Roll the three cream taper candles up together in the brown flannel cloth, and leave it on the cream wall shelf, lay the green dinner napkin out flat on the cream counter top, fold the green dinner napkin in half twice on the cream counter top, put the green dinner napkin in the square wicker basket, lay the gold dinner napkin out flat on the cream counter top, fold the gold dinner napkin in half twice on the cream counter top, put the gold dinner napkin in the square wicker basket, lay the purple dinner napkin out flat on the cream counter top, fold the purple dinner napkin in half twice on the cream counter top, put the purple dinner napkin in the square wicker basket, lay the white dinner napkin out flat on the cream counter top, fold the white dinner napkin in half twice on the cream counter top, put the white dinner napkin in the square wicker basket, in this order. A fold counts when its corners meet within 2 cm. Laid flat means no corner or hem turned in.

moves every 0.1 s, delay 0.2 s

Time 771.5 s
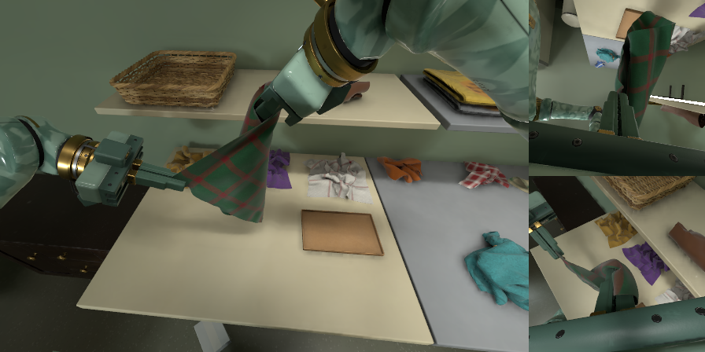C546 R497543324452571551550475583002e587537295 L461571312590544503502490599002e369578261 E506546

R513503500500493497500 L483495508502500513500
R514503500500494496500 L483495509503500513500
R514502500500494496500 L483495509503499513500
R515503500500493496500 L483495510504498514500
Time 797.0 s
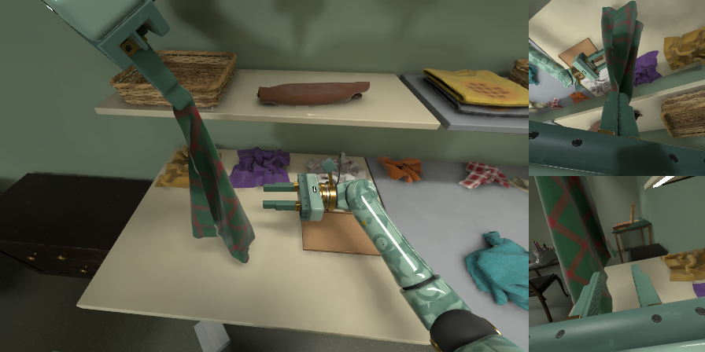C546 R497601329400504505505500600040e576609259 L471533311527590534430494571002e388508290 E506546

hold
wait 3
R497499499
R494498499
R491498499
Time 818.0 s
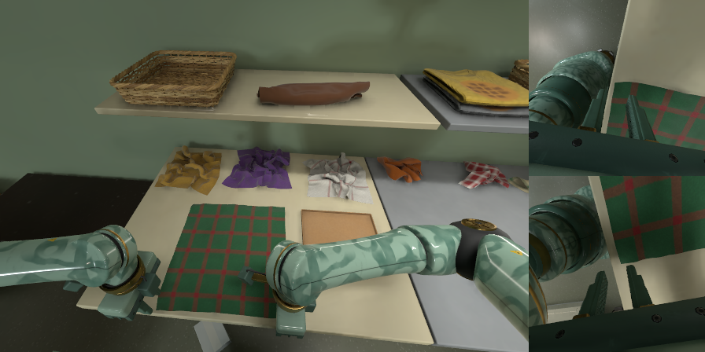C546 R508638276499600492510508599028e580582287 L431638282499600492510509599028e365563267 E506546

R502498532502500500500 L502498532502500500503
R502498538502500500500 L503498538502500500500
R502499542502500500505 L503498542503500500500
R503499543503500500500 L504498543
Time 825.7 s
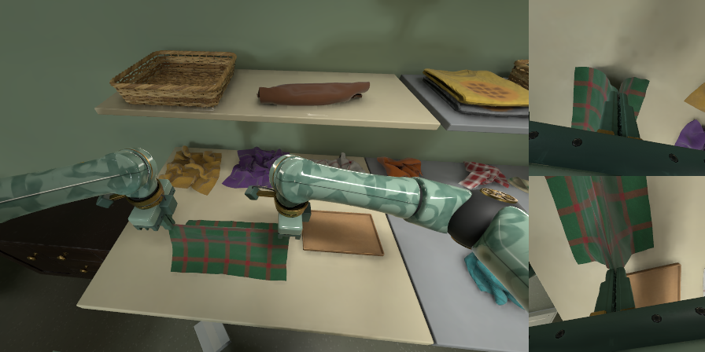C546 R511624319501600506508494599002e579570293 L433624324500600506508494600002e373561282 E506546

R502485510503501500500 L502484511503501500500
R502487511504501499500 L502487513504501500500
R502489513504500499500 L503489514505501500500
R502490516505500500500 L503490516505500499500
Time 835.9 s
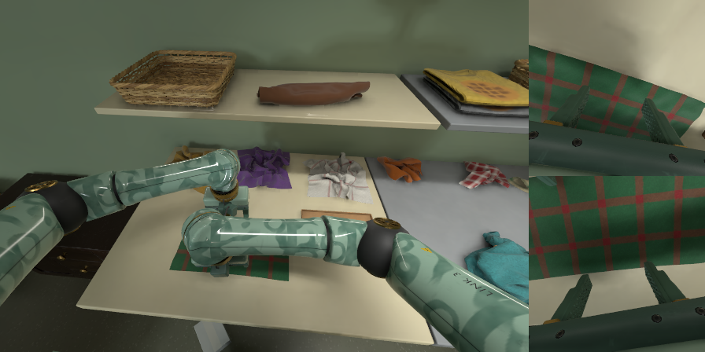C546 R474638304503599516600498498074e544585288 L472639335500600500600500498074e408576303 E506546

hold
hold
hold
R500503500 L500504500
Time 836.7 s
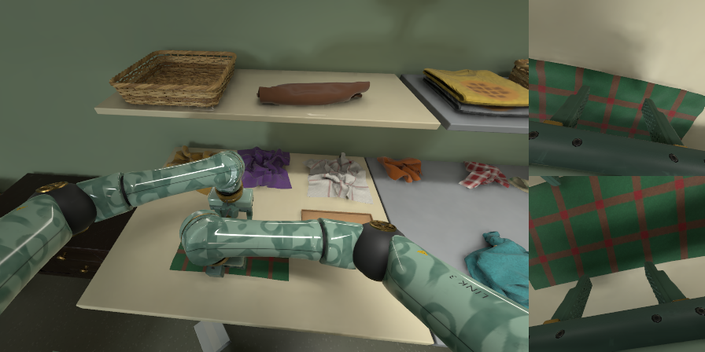C546 R473640304502599517599500490074e543586288 L474641336500600500599500490074e410577303 E506546

R500515501 L501514501
R500512500 L500512499
R500509500 L499509499
R500506500 L500507500
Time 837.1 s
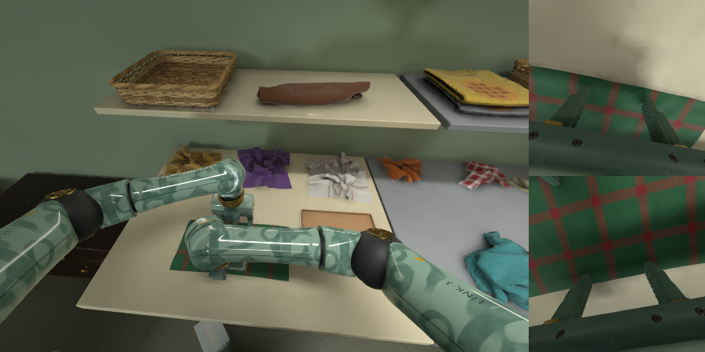C546 R473647305502599517599499490074e543589285 L474647336500600500599500490074e412581302 E506546

R500504500 L501505500
R500502499
hold
hold
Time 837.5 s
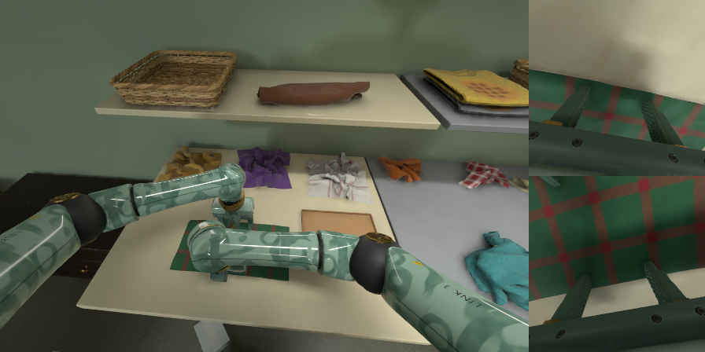C546 R473650305502599517599499490074e543591284 L474651336500600500599500490074e413582302 E506546

R500501500
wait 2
R500501500500500500490 L500502499500500499490
R500501500500500500490 L500502499500500499490
hold
L500502499499500500503
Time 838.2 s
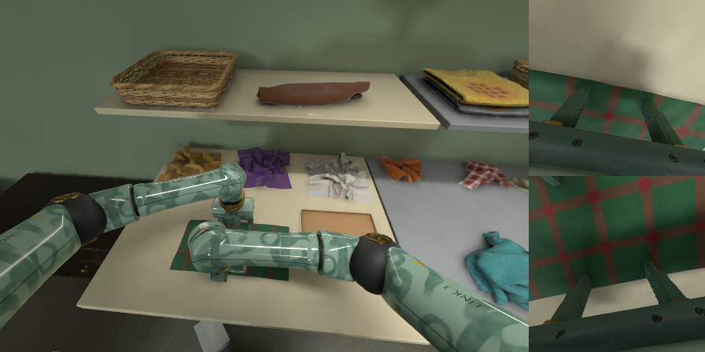C546 R473650305502599517599500490072e543591284 L474651336500600501599500490072e412582302 E506546

R500501500500500500492 L500502499499500500493
L500502500500500499490
R500501500500500500503 L500502499500500499500
L500502499
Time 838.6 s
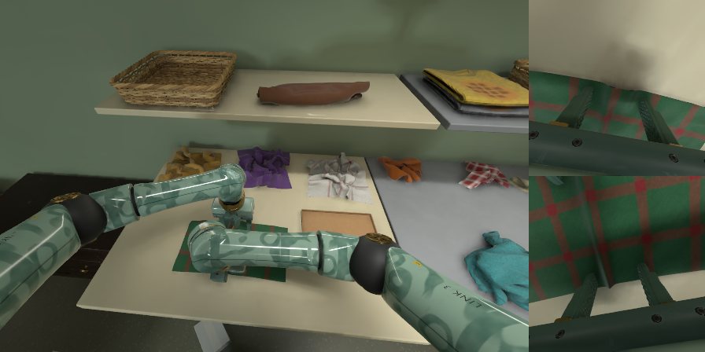C546 R473650305502599517599500490057e542591284 L474651336500600500599500490057e413582302 E506546

L500502499499500500503
R501501500500500500490 L500502499499500500493
R501501500500500500490 L500502499500500500490
hold
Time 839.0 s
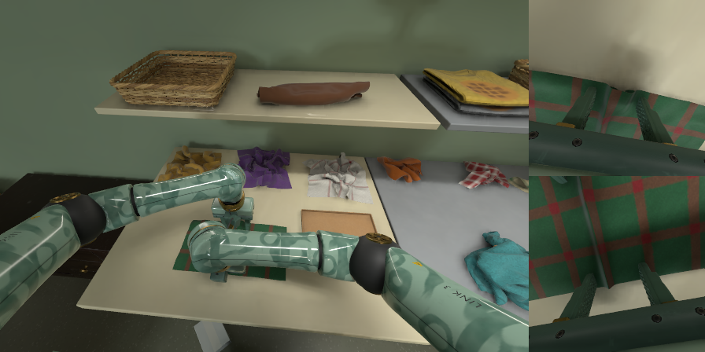C546 R473650305502599517599500490059e542591284 L474651336500600500599500490059e412582302 E506546

R500501500500500500503 L500502499500500499503
hold
R500501500500500500490 L500502499499500500490
R500501500500500500490 L500502500499500500490
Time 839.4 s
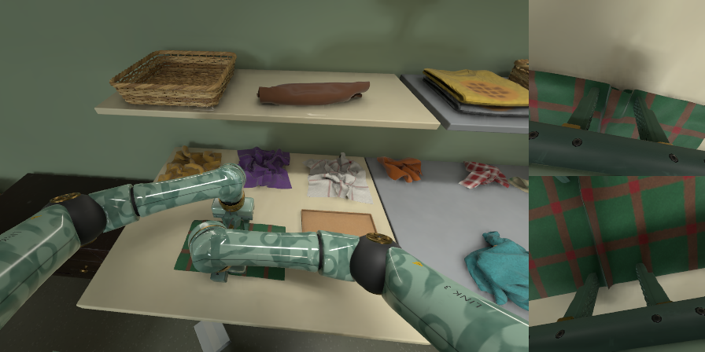C546 R473650305502599517599500490052e543591284 L474651336500600501599500490052e412582301 E506546

R500501500500500500490
L500502499500500500503
R500501500500500500493 L500502499500500500493
L500502499500500500490
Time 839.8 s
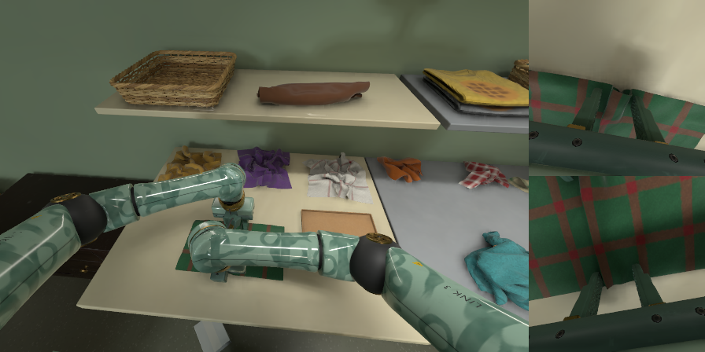C546 R473650305502599517599500490043e543591285 L474651337500600500599500490043e413582302 E506546

hold
hold
R500501500500500500492 L500502499499500499493
hold
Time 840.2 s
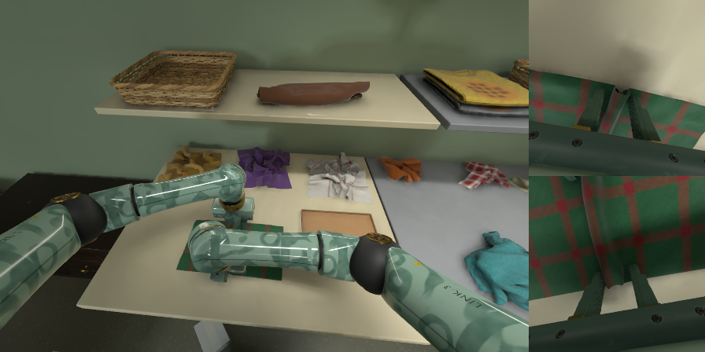C546 R473650305502599517599500490036e543591284 L474651336500600501599500490036e413582302 E506546

R500501500500500500503
R500501500500500500493 L499502499500500500492
R501501500500500500490
L500502499500500500503
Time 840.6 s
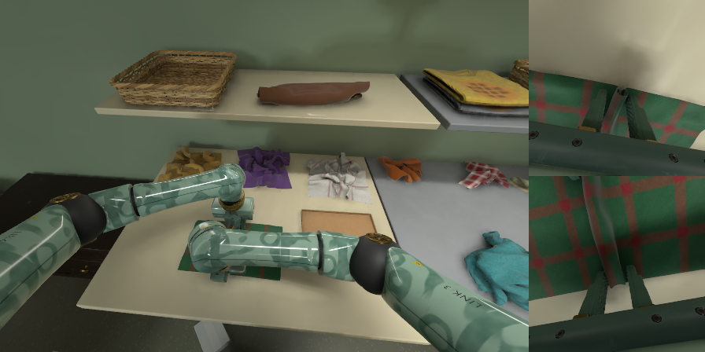C546 R473650305502599517599500490029e543591284 L474651336500600500599500490029e412582302 E506546

R500501500500500500504
hold
hold
R500501500500500500490 L500502499499500500490
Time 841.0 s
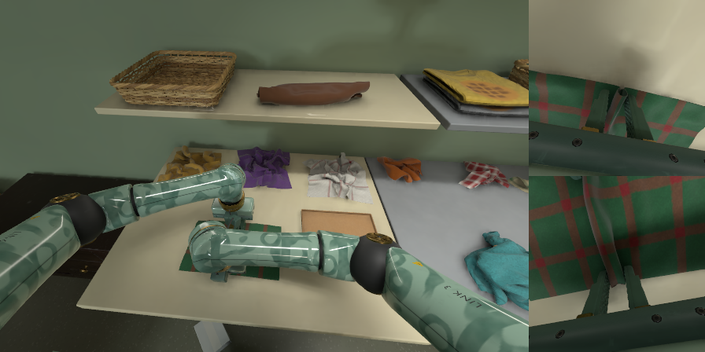C546 R473650305502599517599500490023e543591284 L474651336500600501599500490024e412582301 E506546

R500501500500500500490 L500502499499500500490
hold
hold
R500501500500500500495 L500502499500500500494
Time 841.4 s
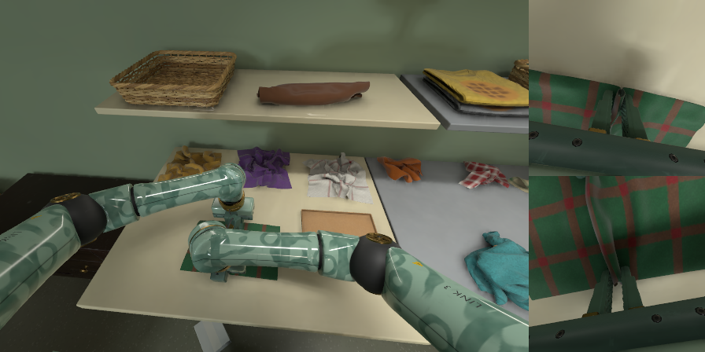C546 R473650305502599517599500490014e543591284 L474651336500600500599500490014e413582302 E506546

hold
hold
L499502500500500500503
R501501500500500500495 L499502500500500500495
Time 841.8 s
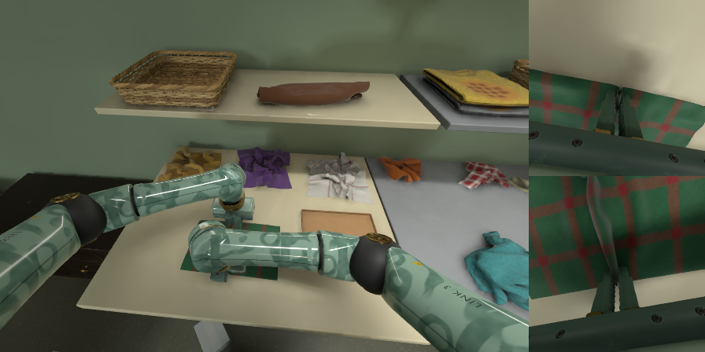C546 R473650305502599517599500490007e543591284 L474651336500600501599500490007e412582302 E506546

L499502499499500500495
hold
R500501500
hold
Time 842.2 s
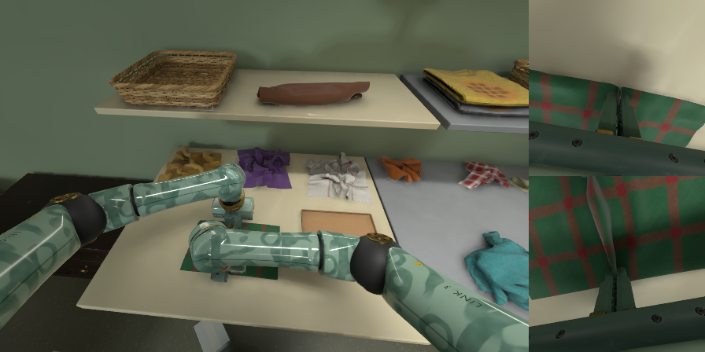C546 R473650305502599517599500490003e543591284 L474651336500600500599500489004e412582302 E506546

L499502499500499500490
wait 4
R500497500 L499498500
R500493500 L499494499
R500487500 L500487499
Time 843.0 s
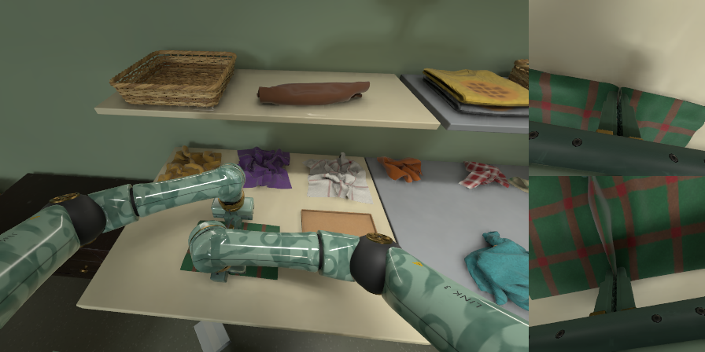C546 R473650305502599517599500490003e543591284 L474651336501600500600499490003e412582301 E506546

R501482500 L500481500
R501480500 L500479500
R500481500 L500481500
R500485500 L500485500
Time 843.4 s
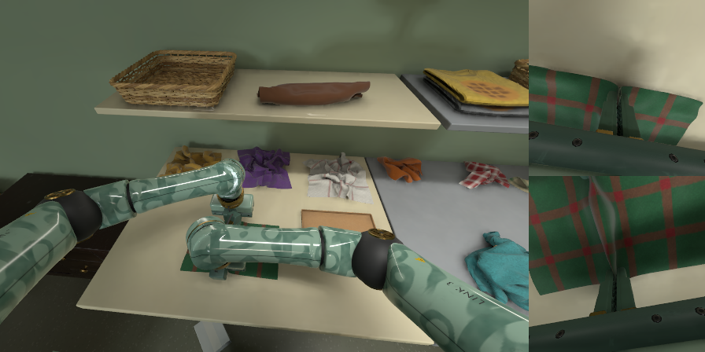C546 R473645305501599517599500490003e543589286 L474646336500600500600500490003e411580302 E506546

R500489499 L500489499
R500494499 L500494499
hold
hold
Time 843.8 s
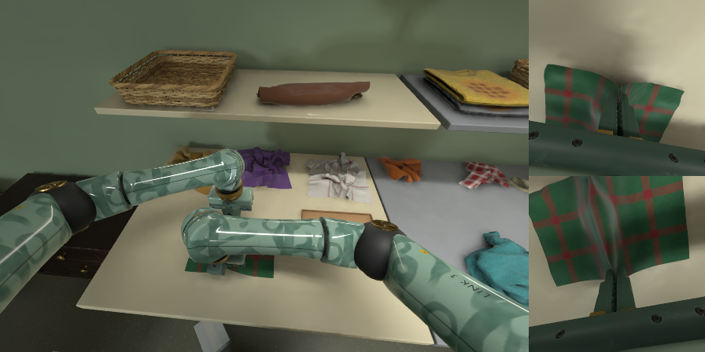C546 R473638305502599517599500490003e544586288 L474639336500600500600500490003e410576304 E506546

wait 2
R500496499 L500496499500500501500
R499490499 L499490499
R497484499500500501500 L497484499500500501500
R496479499500500502500 L496479498500500502500
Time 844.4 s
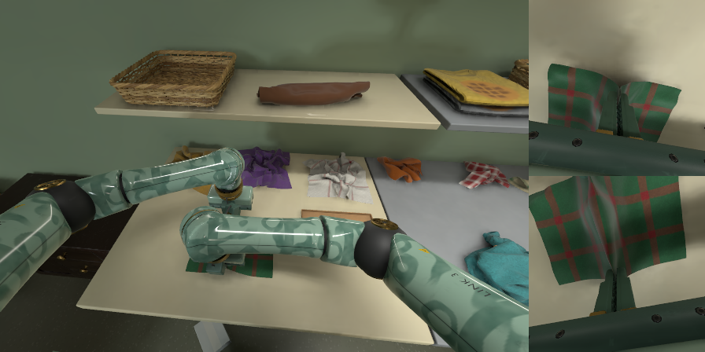C546 R473637305502599517599500490003e543585288 L474638336500600500600500490003e410576304 E506546

R495476498500500502500 L496475498
R495475497500500502500e497489505 L495474498500500502500
R494477497500500502500e496490504 L494477497500500503500
R493480498501500502500e495491504 L493481497500500503500
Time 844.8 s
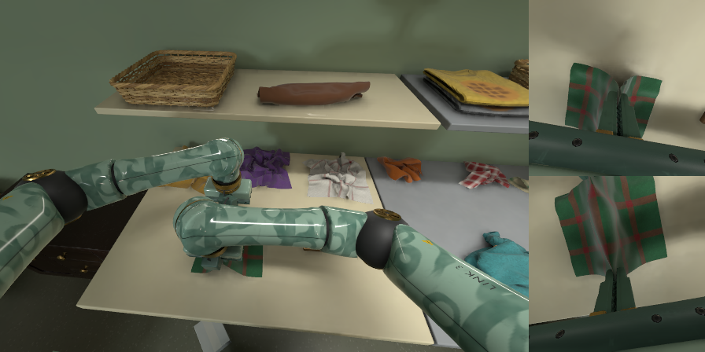C546 R471629305499599517599502490003e543581291 L473629336498600501599502490003e408570306 E506546

R491484497501500503500 L492485497500500503500
R489487496500500504500 L490487496500500504500
R486488495500500504500 L486488495500500505500
R484489495501500505500 L483489495500500505500
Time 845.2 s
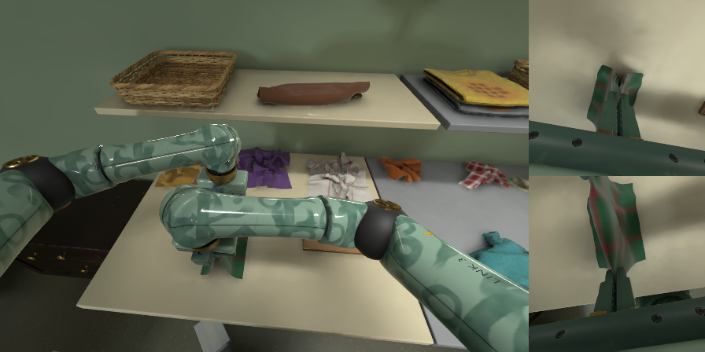C546 R468620304496598518599506490003e541577293 L469621335494600501599506490003e406564307 E506546

R482490494501500506500 L481490494500500505500
R480491493500500506500 L480490494500500506500
R479492494500500505500 L480492494500500506500
R480493494501500505500 L479493494500500506500
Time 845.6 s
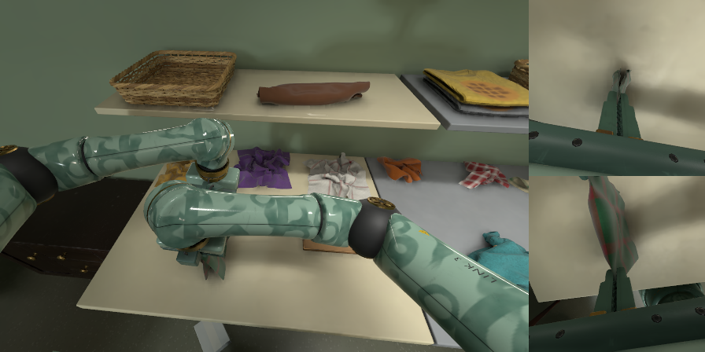C546 R461615302489598518599513490003e538576292 L463616333487599502599513490003e402559307 E506546

R480494494501500506500 L480495495501500506500
R481496495500500506500 L481497495501500506500
R482498496500500505500e490507493 L482498496500500505500
R482499496501500505500 L482499496500500504500
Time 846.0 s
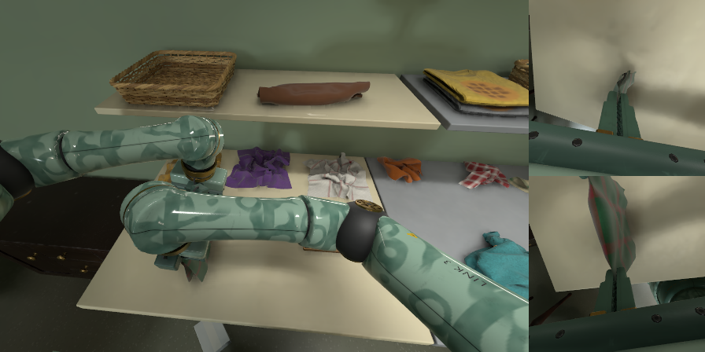C546 R452612299481596519597521490003e533576291 L454613330479598503597521490003e398555305 E506546

R482500496501500505500 L482500496500500504500
R481501496501500505500 L481501497500500505500
R482501496500500504500 L481502497500500505500
R482501496500500504500 L482502497501500504500
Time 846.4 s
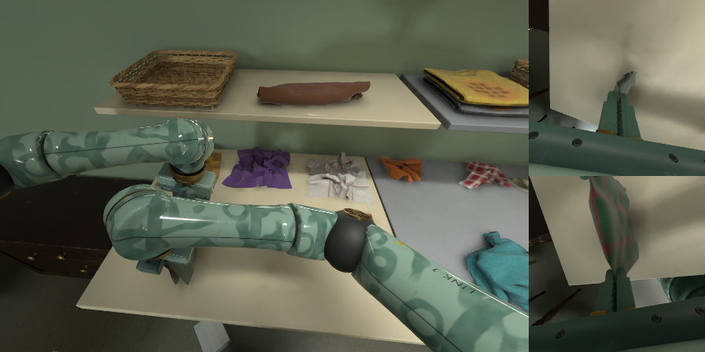C546 R444612298475595520596528490003e528578288 L446613329473596503596527490003e393553303 E506546

R483501496501500505500e495485505 L484501498501500504500
R487502497501499504500e500470515 L487501498500499504500
R493501500500500503500e501478511 L491500499500499504500
R496500501499500503500 L494500499500500503500
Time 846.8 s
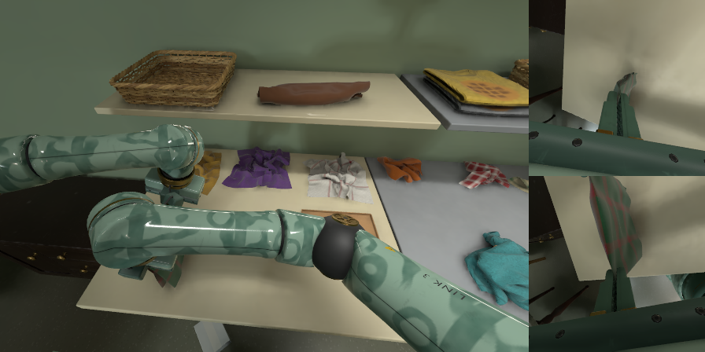C546 R436613297469593520594534490003e524576287 L438614328467594504594533490003e390553300 E506546

L497500499
L499500499
hold
hold
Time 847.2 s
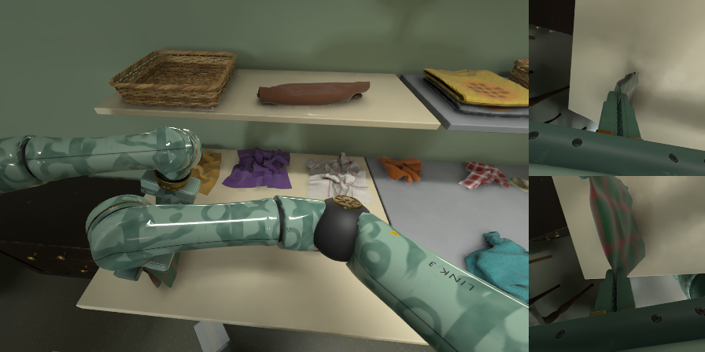C546 R434613297465592520592537490003e524571290 L435614327463593504592537490003e389552300 E506546

hold
hold
hold
hold
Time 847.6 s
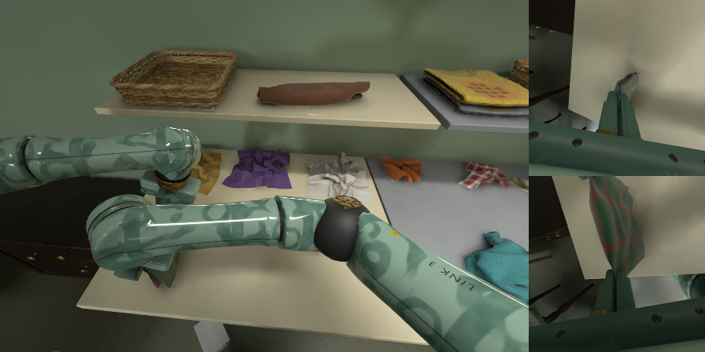C546 R434613297465592520592537490003e524571290 L435614327463593504592537490003e389553300 E506546

hold
hold
hold
hold
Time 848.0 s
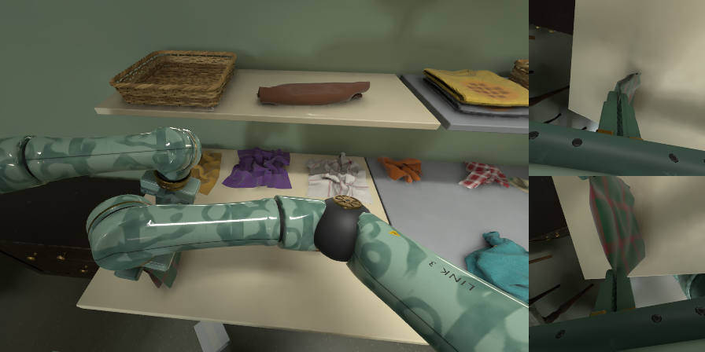C546 R434613297465592520592537490003e524571290 L435614327463593504592537490003e389553300 E506546

hold
hold
R500503499501500501500 L500502500500500501500
R499506498 L501505500
R500508499500500501500 L502508499501500501500
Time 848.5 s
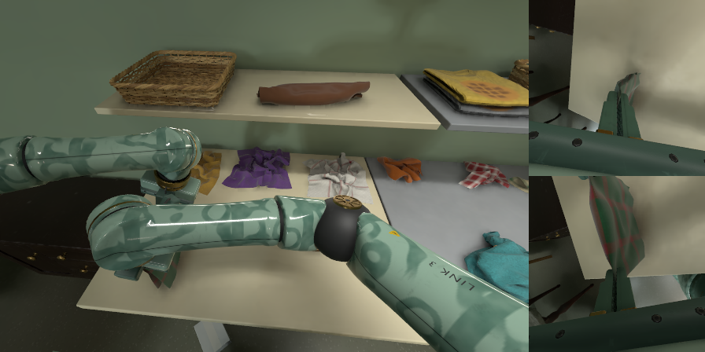C546 R434613297466592520592537490003e524571290 L435614327463593504592537490003e389553300 E506546

R502508499500500502500 L502509499501500501500
R506507499 L506508499500500502500
R511506498 L511506499
R517505499 L516505498
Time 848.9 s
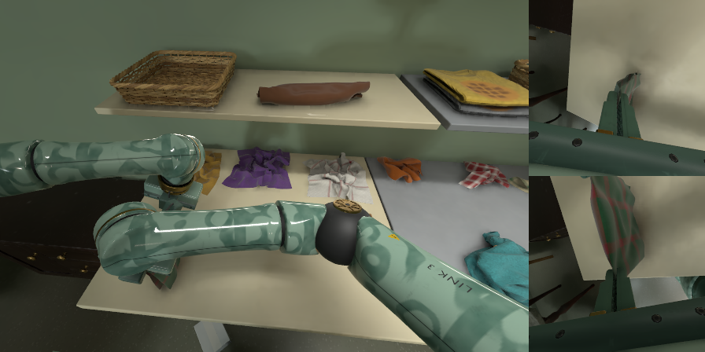C546 R434617297464591521592539490003e525574289 L435618327462592504592538491003e390554300 E506546

R520505498500500501500 L520505497
R521506497 L522505498500500501500
R522507498499500501500 L522506498
R521509498499500501500 L521509498501500501500
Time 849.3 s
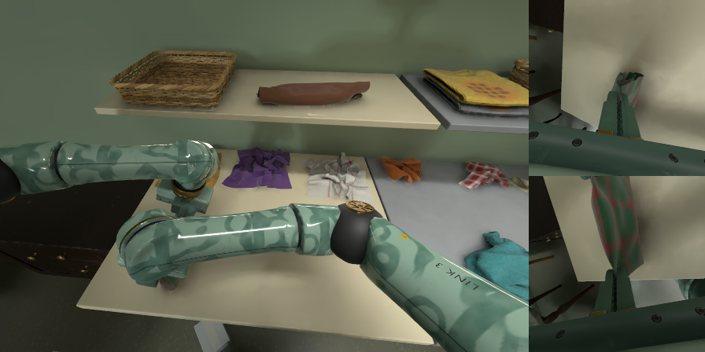C546 R440619296463590521591540491003e532576291 L442620327461592504591540491003e396556304 E506546

R519513498500500502500 L520513498501500502500
R519517498500500502500 L520516498500500502500e523514507
R519518498500500503500 L519518497500500502500e522516505
R515515498 L515515498501500502500
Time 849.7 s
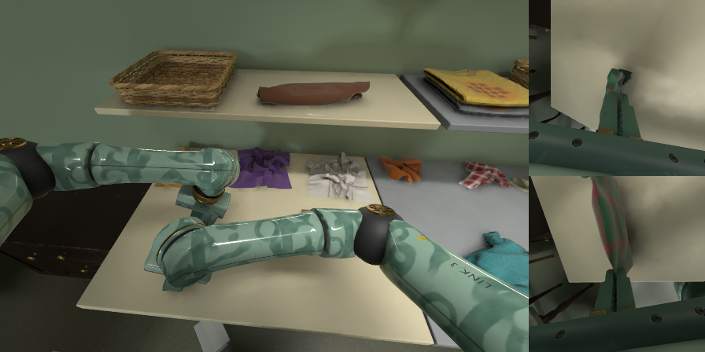C546 R449623295461590521590542490003e542580291 L451625326458591504590542491003e405558308 E506546

R509510499501500502500 L510510498501500502500
R504506499 L505505499
hold
hold
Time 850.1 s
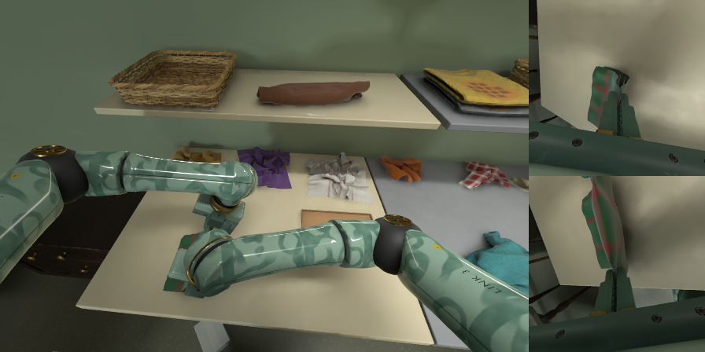C546 R456630294458588521589545491003e550585289 L457631325455589505589545491003e413563310 E506546

hold
hold
R504504499500500501500 L503504499500500501500
R508509499500500502500 L508509499500500502500
R513515499500500502500 L514515498500500503500
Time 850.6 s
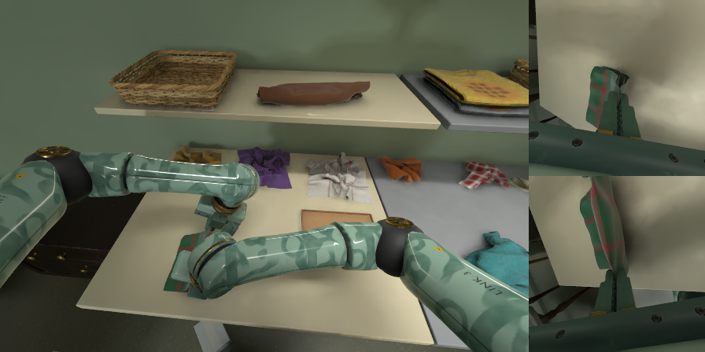C546 R456630294458588522589545491003e551586289 L458631325455589505589545491003e414563310 E506546

R517519499500500503500 L517518498
R519519498500500503500 L518519498501501502500
R518517497500500503500 L518517498501501502500
R516514498500500502500 L517513498501500502500
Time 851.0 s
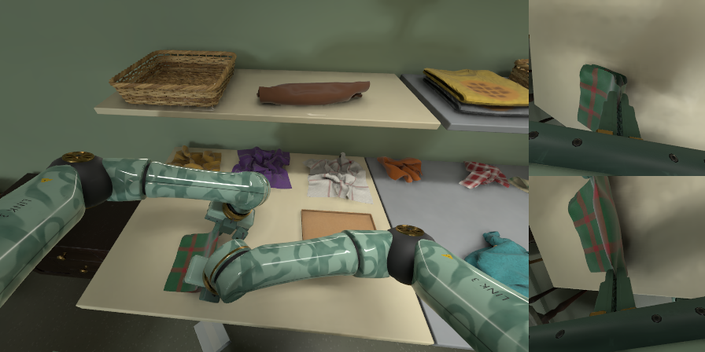C546 R461637294455587522587548491003e558590286 L463637325452588504587548491003e421567311 E506546

R515511498500500502500 L516511498500500502500
R515509499501500502500 L515509498500500502500
R514508499501500503500 L514508498500500502500
R513506498500500503500 L513506498501500502500
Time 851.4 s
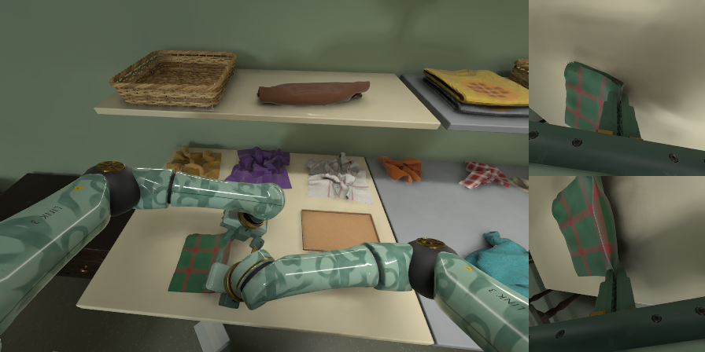C546 R469643293452585522586551491003e567593282 L470644324449586505586551491003e431572310 E506546

R513505498500500502500e516498496 L513504498501500503500
R513504498500500502500 L513503499
R512503499500500503500 L513503499500500502500
R511502499 L511502499500500502500
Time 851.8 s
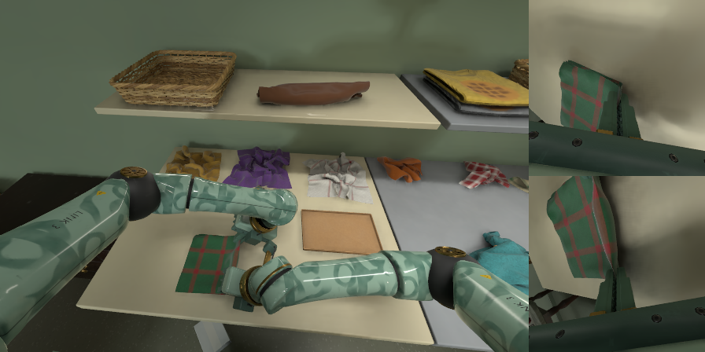C546 R475646293449583523584554491003e574594279 L476647323446584505584554492003e440574309 E506546

R508501499500500502500 L508501499501500502500
R504500499 L504500499
R501500500
hold
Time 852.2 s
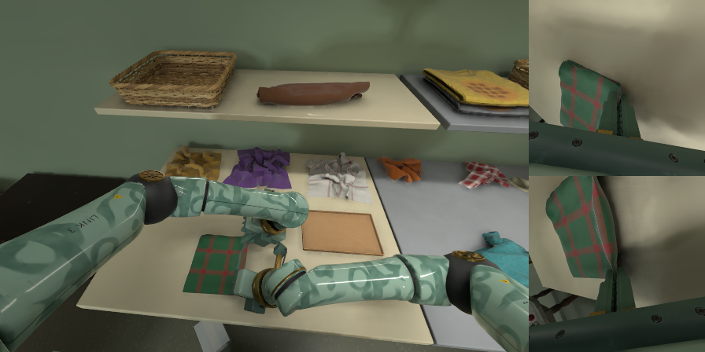C546 R479647292446581523582557491003e580594277 L481648323444582506582557492003e446575308 E506546

hold
hold
R500499500500500500512 L500499499500500501512
R500498500
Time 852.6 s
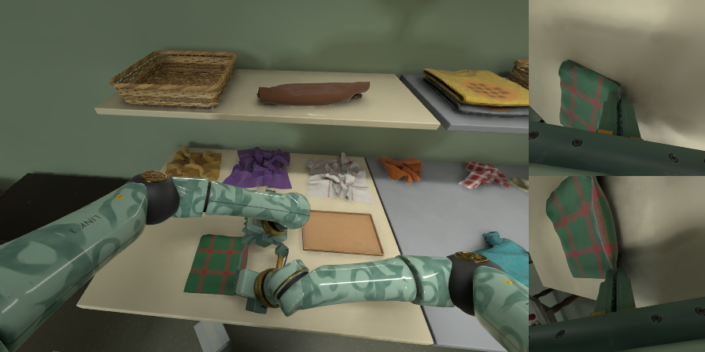C546 R480647292446581522582557491003e581594277 L481648323443582506582557492003e447575308 E506546

R501497499500500500521 L500497500500500500523
R501496499 L501496500
R502496500 L504497500
R505496500500500499500 L506495500500500499500
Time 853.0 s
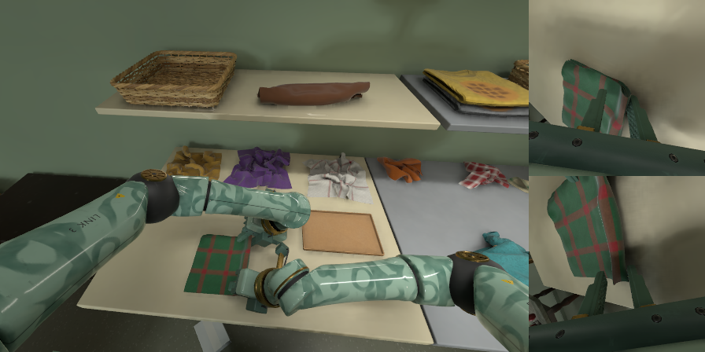C546 R480647292446581522582557491030e581594277 L481647323443582506582557492030e447574308 E506546

R508496499500500498500 L508495499500500497500
R511496498500500497500 L511496498499500496500
R513496499500500496503 L512496498499500496503
R512496499500500495500 L512495499500500496500
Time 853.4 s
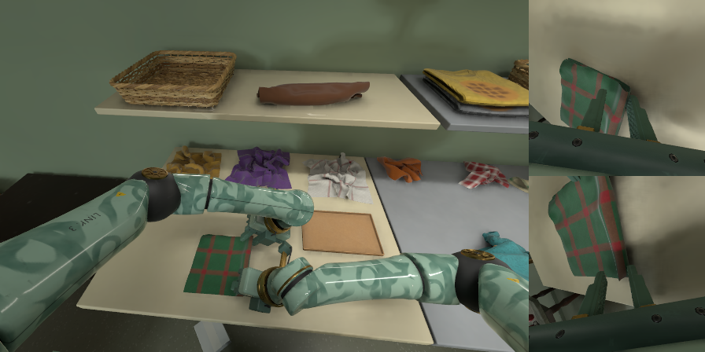C546 R482645292447582522583555491030e582593277 L484646323445584506583555492030e448574308 E506546

R509494499499500495500 L509493500500500495500
R506490501499500493500 L506490501500500493500
R504485504500500490505 L504485503499500491504
R503479505499499489500e484478523 L503479506499500489500
